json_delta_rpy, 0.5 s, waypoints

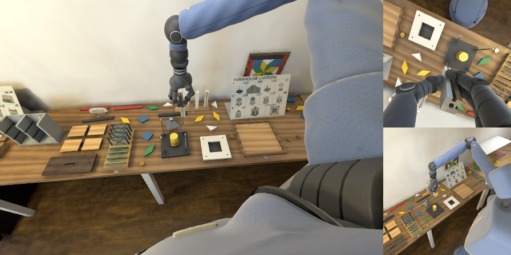R 743 -255 310, 0 -1 -100, -2 100 -1, 7, tips 0 -18 176, 15 5 177, -15 20 178. Base. Camera 128 -38 886, 58 -26 -77, -40 -91 0

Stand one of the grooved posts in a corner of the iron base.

{"arm": {"position": {"x": -3.4, "y": -1.1, "z": -10.4}, "rotation": {"roll": 3.1, "pitch": -1.3, "yaw": 4.2}, "grip": 0.00, "thumb": {"thumb_x": 0.0, "thumb_y": 16.6, "thumb_z": -7.0}, "index": {"index_x": 0.0, "index_y": -6.1, "index_z": -2.5}, "middle": {"middle_x": 0.0, "middle_y": -20.0, "middle_z": -8.0}}}
